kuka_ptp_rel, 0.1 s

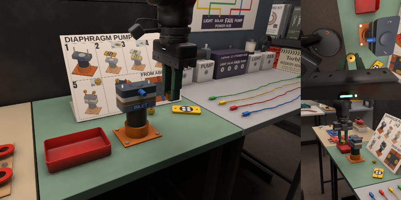R joints -74 26 86 0 68 -62, 246 424 162, 0 0 -100, 69 72 0, 26. Torso joints 430. Camera -204 329 340, 87 29 -40, 32 -95 1

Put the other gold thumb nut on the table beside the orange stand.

PTP_REL {A1 -0.03, A2 1.14, A3 1.17, A4 -0.01, A5 -2.25, A6 10.11}
GRIP(0.0)
